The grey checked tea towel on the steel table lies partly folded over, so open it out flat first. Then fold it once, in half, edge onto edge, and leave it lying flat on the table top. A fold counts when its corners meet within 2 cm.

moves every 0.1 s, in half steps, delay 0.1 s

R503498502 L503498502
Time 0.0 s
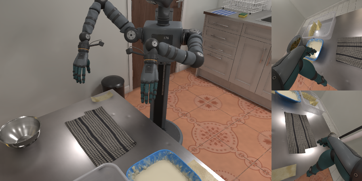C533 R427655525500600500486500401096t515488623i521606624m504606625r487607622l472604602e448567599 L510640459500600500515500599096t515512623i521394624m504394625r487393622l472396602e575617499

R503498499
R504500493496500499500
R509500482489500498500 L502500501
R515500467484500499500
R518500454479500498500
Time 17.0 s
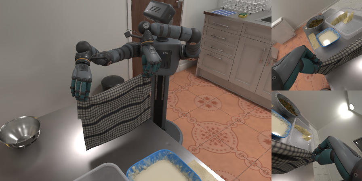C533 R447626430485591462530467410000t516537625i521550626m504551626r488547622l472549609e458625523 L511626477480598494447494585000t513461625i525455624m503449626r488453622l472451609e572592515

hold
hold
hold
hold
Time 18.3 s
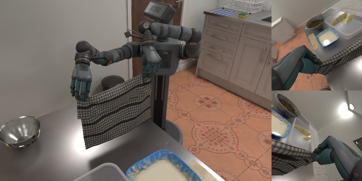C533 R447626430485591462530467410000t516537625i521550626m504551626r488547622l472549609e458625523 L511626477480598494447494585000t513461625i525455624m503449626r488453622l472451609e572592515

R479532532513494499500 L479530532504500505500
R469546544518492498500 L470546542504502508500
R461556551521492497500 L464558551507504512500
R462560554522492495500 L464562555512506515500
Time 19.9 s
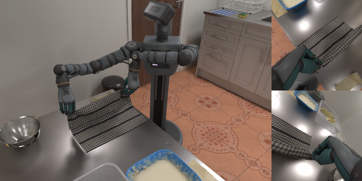C533 R415679471498600496543498410000t516536625i521550626m504551626r488547622l472549609e437651547 L479679519449580531474452583000t513461625i525455624m503449626r488453622l472451609e560625504

R468570548503500499500 L467570546512508510500
R471560543503498499500 L472560542509508511500e481600511
R477550538503498499500 L478550533506506509500e488598514
R485540531 L483542525506504506500e489568517
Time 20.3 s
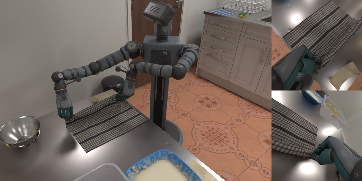C533 R408694481499600498544499410000t516536625i521550626m504551626r488547622l472549609e436655552 L472693528445573540483443580000t513461625i525455624m503449626r488453622l472451609e556646506

R489530524 L488532521505504503500e490544515
R496514514 L496516514503502502500e497524508
R501502506
hold
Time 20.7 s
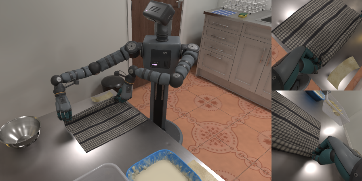C533 R405700485499600499544499410000t516536625i521550626m504551626r488547622l472549609e435656554 L469699532444571544486440579000t513461625i525455624m503449626r488453622l472451609e555652507

hold
hold
hold
R506498502 L501498498
hold
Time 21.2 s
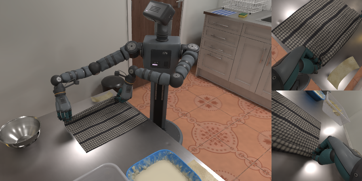C533 R405700485499600499544499410000t516536625i521550626m504551626r488547622l472549609e435656554 L469699532444571544486440579000t513461625i525455624m503449626r488453622l472451609e555652507

R504498501
hold
hold
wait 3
R502494504t502523490i499489495m500496497r500502500l500503500 L501496503t504478491i495506497m501505497r500498500l499497500
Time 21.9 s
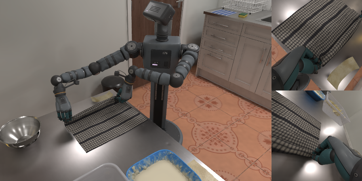C533 R405700484499600499544499410000t516536625i521550626m504551626r488547622l472549609e436656553 L469699531444571544486440579000t513461625i525455624m503449626r488453622l472451609e555652507

R501490506t500506497i500504500m500509500r499511501l498512502 L501494503t503496497i496493501m501492499r499489501l497489502
R503490507t499486499i500521500m500520500r499527501l498524501 L499492504t502516500i499477502m501478501r499473501l498476501
R503490507500500500500t499477500i500525500m500524501r499528500l500525500 L501492506t503525500i499472501m501477500r499472500l500475500
R501490506t500476500i499521499m500517499r501519499 L501492506t502525501i499478500r501481499
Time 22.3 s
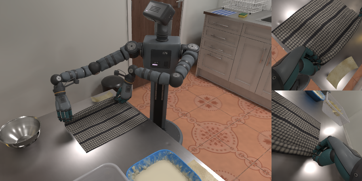C533 R405698485499600499544500410026t515527624i522568626m504569626r486571623l470571611e435656554 L469697532444571544486440579025t515473624i522434626m504430626r486429623l470430611e555651507

R503488502t500488500i499511499m500510499r501508498l501509499 L502488501t500513500i499487499m500491499r501492499l501491499
R513474492500502500500r501503499l501505499 L511476491496498495500t500504500l502495499
R524460478500506500500l501503499 L523466479493496488500
R539462463500510500500 L535466465489494481500
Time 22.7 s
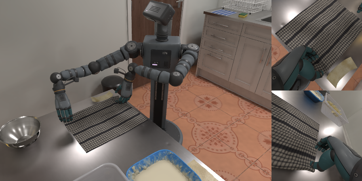C533 R406694483499600499543500410049t515515624i521578625m504579625r488579621l472580609e435655553 L470694530446573542483442580048t515485624i521422625m504422625r487422622l472420610e554649507

R546472452500512500500 L544474455483492475500
R550486447501512498500e514498471 L547486450481490471500
R550494447501512498500 L547494450481490471500
R549498448500512500500 L545496453483490472500
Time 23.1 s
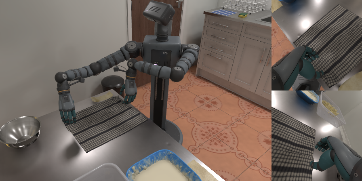C533 R416689472500600500535500406049t515515624i521579625m504579625r488579621l472581609e437655549 L480690520459587529468457584049t515485624i521421625m504421625r487421622l473419609e555641506

R549498448500514500500 L546498452483490472500
R549498448500514500500 L547498454482490469500
R550498447498512499500 L546498452481490471500
R550502447498512499500 L546500452481490471500
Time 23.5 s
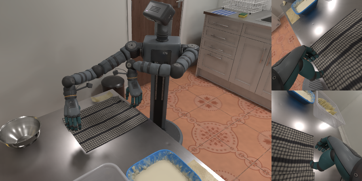C533 R426689460500600501525501403049t515515624i521579625m504579625r488579621l472581609e441655542 L491689508479597514454477586049t515485624i521421625m504421625r487421622l473419609e554636506

R549506448500512500500 L546506452483490472500e495484504
R546518452499510502500 L543520457487494480500
R539530459499506502500 L538532460492496487500e510518492
R530532469500504500500 L530534469494498491500
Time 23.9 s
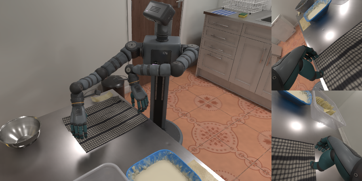C533 R437694447500600501517500401049t515515624i521579625m504579625r488579621l472581609e450656532 L502694496497600502446497584049t515485624i521421625m504421625r487421622l473419609e555635505

R523528479 L523528479496498495500e511530495
R513516492e516498487 L514516490
Re506492494
hold
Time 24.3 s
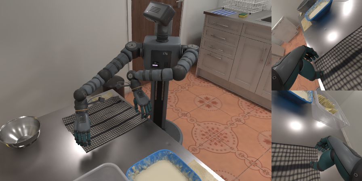C533 R439697443500600501516501401049t515515624i521579625m504579625r488579621l472581609e453655529 L505698492499600500445500584049t515485624i521421625m504421625r487421622l473419609e556638504

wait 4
R502498504
hold
hold
hold
R503520502 L501522503e495528504
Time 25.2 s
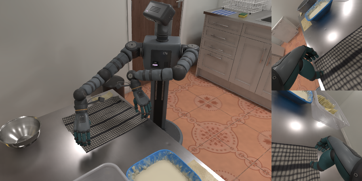C533 R439698444500600501516500401049t515515624i521579625m504579625r488579621l472581609e453656529 L505698492499600500445500584049t515485624i521421625m504421625r487421622l473419609e556638505

R503540502500498500500 L498542503500498500500e492550509
R505538503 L499538502e494544508
R505522503 L502522501e497526505
R504508505 L503508502
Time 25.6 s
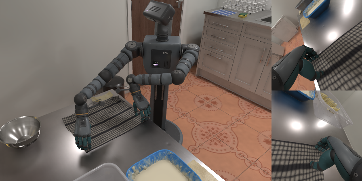C533 R439705443501600500517500401049t515515624i521578625m504579625r488579621l472581609e455657529 L504705492500600500444500583048t515485624i521422625m504422625r487421622l473419609e556646506

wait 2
Rm501500501
R502502504
R502504504t500504500i501497501m500498501r500497500l500496500 Lt500496500i499503501m500502501r500503500l500502500
Rt500505500i500495500m500495500r500495500l500494500 Lt500494500i500505500m500504500r500506500l500505500
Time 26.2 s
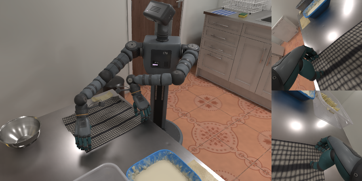C533 R439705443500600500517500401048t515515624i521578625m504578625r488579621l472581609e455657529 L504705493499600500444500583048t515485624i521422625m504422625r487422622l473419609e556647506

Rt500505500i500495500l500494500 Lt500494500m500505500
Rt500505500i500494500m500495500r500495500l500494500 L502504504t500495500i500506500m500505500r500506500l500505500
Ri500495500m500496500r500495500l500494500 Lt500496500i500505500m500504500r500506500l500505500
R504506505t500504500i500495500m500496500r500495500l500494500 Lt500496500i500505500m500504500r500506500l500505500
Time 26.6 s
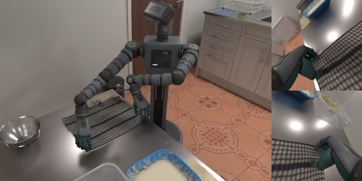C533 R439705443501600500517500401036t515520625i521571625m504572625r488572621l472572609e455657528 L504705493499600500444500583036t515479624i521428625m504428625r487430622l473426609e556647506

Rt500505500i500495500m500496500r500495500l500495500 Lt500496500i500505500m500504500r500506500l500505500
Rt500505500i500495500m500496500r500495500l501495500 L501502503t500495500i500505500m500504500r500506500l500505500
Rt500505500i500495500m500496500r500495500l501495500 Lt500495500i500505500m500504500r500506500l500505500
Rt500506500i500495500m500496500r500495500l500495500 L502504501t500495500i500505500m500504500r500506499l500505500
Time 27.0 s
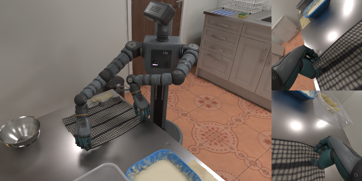C533 R439705443501600500517500401027t515524625i521566625m504567625r488566621l473565609e455657528 L504705493499600500444500583026t515474625i521434625m504433625r487437622l473433609e556647506

Rt500506500i500495500m500496501r500495500l500496500 Lt500495500i500505500m500504500r500506499l500505500
Rt500506500i500495500m500496501r500495500l500496500 Lt500495500i500505500m500504501r500506500l500505500
R504504505t500506500i500495500m500495500r500495500l500495500 Lt500495500i500505500m500504501r500505500l500505500
Rt500506500i500495500m500495500r500495500l500495500 Lt500495500i500505500m500505500r500505500l500505500
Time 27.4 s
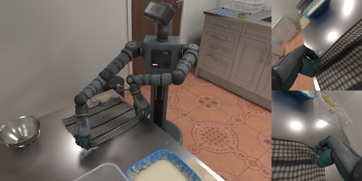C533 R439705443501600500517500401015t515530625i521559626m504561625r488559622l472559609e455657528 L504705493499600500444500583015t516469625i521440625m504439625r487445622l472439609e556647506

Rt500507500i500495500m500495500r500495500l500495500 L503502502t499495500i500505500m500505500r500505500l500505500
R501506506t500507499i500494500m500495500r500495500l500495500 Lt499495500i500505500m500505500r500505500l500505500
Rt499507499i500494500m500495500r500495500l500495500 Lt499494500i500505500m500505500r500505500l500505500
Rt499506499i500494499m500495500r500495500l500495500 Lt500494500i500505500m500505500l500505500
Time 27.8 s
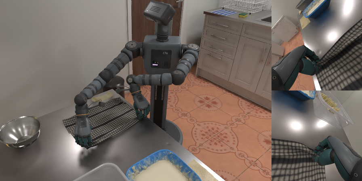C533 R439705443501600500517500401003t516536625i521554626m504555625r488554622l472554609e455657528 L504705493499600500444500583004t515464625i521446626m504444625r487450622l472445609e556647506

Rt499505500i500494499m500495500r500495500 L501504503t500494499i500505499m500505500l500506500
Rt499501500m500495500r500495500 Lt500492499i500506499m500505500
Rm500495500 Lt500496499i500502499m500505500
Rt500507498m500499499 L503504502t500493498i499504499m500501499
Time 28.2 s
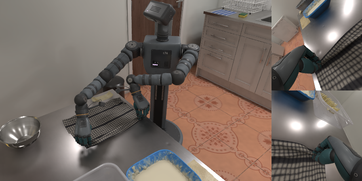C533 R439705443501600500517500401000t515536625i521551626m504550626r488547622l472550609e455657528 L504705492499600500444500583000t515462626i522448626m504449626r487453622l472451609e556647506

Rt501513496i499494498m500499498 Lt500488496i499506498m500502498
Rt501517495i499492497m500498498 Lt501484495i499509497m501503498
R502506504 Lt501483494
hold
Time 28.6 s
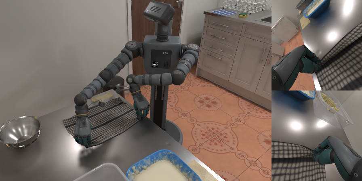C533 R439705443501600500517500401000t515538625i521551626m504551625r488547622l472550609e455657528 L504705493499600500444500583000t516462625i522448626m504449625r487453622l472451609e556647506

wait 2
R501502506 L501500503
R496482514t502521492i498488495m501495497 L495480511503504507500t501478491i498512495m500506497
R486458524t502526489i498485494m501493497 L487456520506508516500t502473489i498515494m500507497
R477428535497502501500 L481430528508510524500e524470485
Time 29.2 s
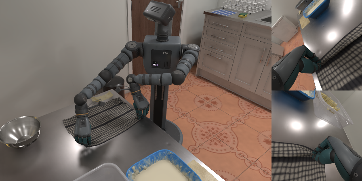C533 R438703445500600501517501401000t515538625i521552626m504551625r488547622l472550609e452657531 L503702494496600502446496584000t515460625i522447626m504449625r487453622l472451609e558645505

R472412542t503526489 L480416534509512530500e528444483
R470408542e485484509 L477412535511514531500m501507496e526424486
R472408539t503527489i499485494e475464512 L475412534511514531500t503475489i496516493m501508496e525416490
R477410535500502500500 L477410531508512527500e523412501
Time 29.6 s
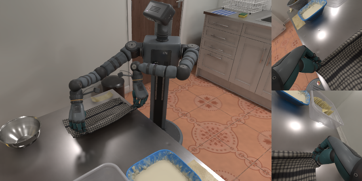C533 R431684453500600499516499401000t515538625i521551626m505551626r488547622l472550609e445653537 L497684501474596510457479588000t515458625i524448626m504449626r487453622l472451609e563630502

R474404533 L478406529505510522500i494514494e517408511
R480402527497502501500m500492496 L481404526501508517500e512404522
R483400522496502502500i497485494 L484402521498506513500t502477490e510404533
R485400519497502505500 L486402517496504509500i496515494e507410540
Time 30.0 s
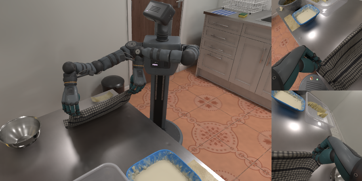C533 R426663459500600498515498401000t515539625i522551626m504551626r488547622l472550609e441642538 L491662507460591514467472590000t514456624i522448626m504448626r487453622l472451609e567608507

R487400520497502505500t503527489 L488402518496504509500e505422544
R486400522496502502500 L487402520496506509500e506426549
R482402524495502504500 L483402522495506511500i501517493e505436551
R476408532494504506500 L476408532497506515500e502452544
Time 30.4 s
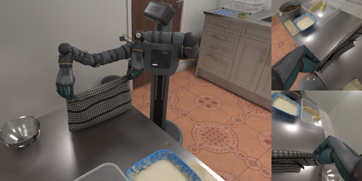C533 R422641463497600495513496401000t514539625i519551626m504551626r488547622l472550609e442629537 L487640511454588513473472592000t511457624i518447626m504447627r487453622l472451609e568591518

R469416544491504506500 L470416542498508521500
R462424554489506509500 L464426551501510524500
R458430561489508509500 L460432557503514528500
R458432561489506509500 L459434559502514530500
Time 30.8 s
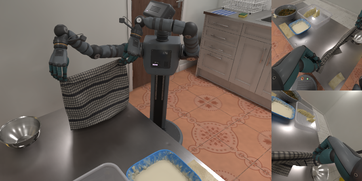C533 R415624471492599489510490401000t514539625i519551626m504551626r488547622l472550609e441621540 L480624519444581515482470594000t514456624i524448626m504447627r487453622l472451609e568586523

R458432561490506512500 L460436557502512530500
R464442555491506511500 L464442551504512527500
R469452547492506509500 L471452543505510522500e495490516
R477464535493506507500 L478464533504508519500e493496510
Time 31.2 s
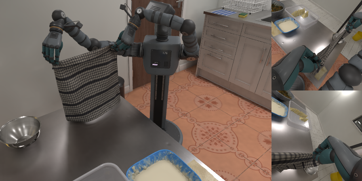C533 R404608485484597481506482402000t514539625i519551626m504551626r488547622l472550609e439613548 L469609533429566524499465594000t514456624i524447626m504447627r487453622l472451609e566584527

R484474528494504506500 L485474526503508514500e489510495
R493486514 L494488513502504508500e489512491
hold
L504500501
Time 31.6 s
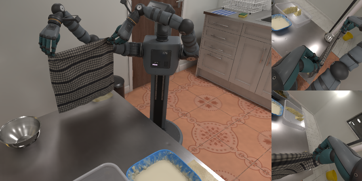C533 R400603490481596478504479402000t514539625i519551626m504551626r488547622l472550609e439611550 L465604537425559528506464593000t514456624i524447626m504447627r487453622l472451609e564585527

hold
hold
hold
R503502499
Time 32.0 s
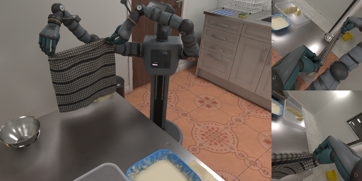C533 R400603490481596478504479402000t514539625i519551626m504551626r488547622l472550609e439611550 L465604537425559528506464593000t514456624i524447626m504447627r487453622l472451609e564585527

hold
hold
hold
hold
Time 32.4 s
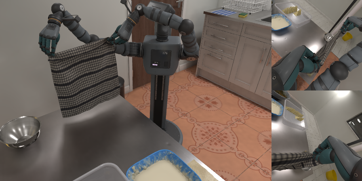C533 R400603490481596478504479402000t514539625i519551626m504551626r488547622l472550609e439611550 L465604537425559528506464593000t514456624i524447626m504447627r487453622l472451609e564585527

hold
hold
hold
hold
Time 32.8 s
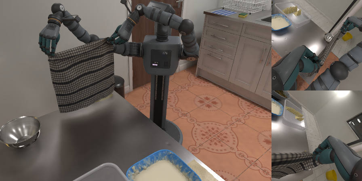C533 R400603490481596478504479402000t514539625i519551626m504551626r488547622l472550609e439611550 L465604537425559528506464593000t514456624i524447626m504447627r487453622l472451609e564585527

hold
hold
hold
hold
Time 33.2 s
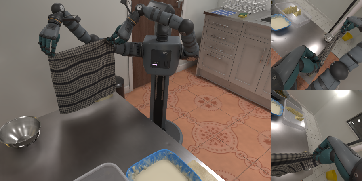C533 R400603490481596478504479402000t514539625i519551626m504551626r488547622l472550609e439611550 L465604537425559528506464593000t514456624i524447626m504447627r487453622l472451609e564585527

hold
hold
hold
hold
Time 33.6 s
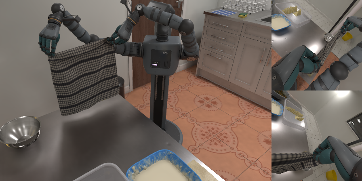C533 R400603490481596478504479402000t514539625i519551626m504551626r488547622l472550609e439611550 L465604537425559528506464593000t514456624i524447626m504447627r487453622l472451609e564585527

hold
hold
hold
hold
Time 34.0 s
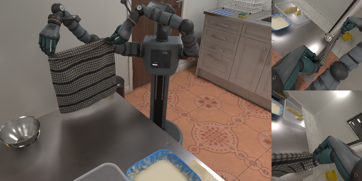C533 R400603490481596478504479402000t514539625i519551626m504551626r488547622l472550609e439611550 L465604537425559528506464593000t514456624i524447626m504447627r487453622l472451609e564585527

hold
hold
hold
hold
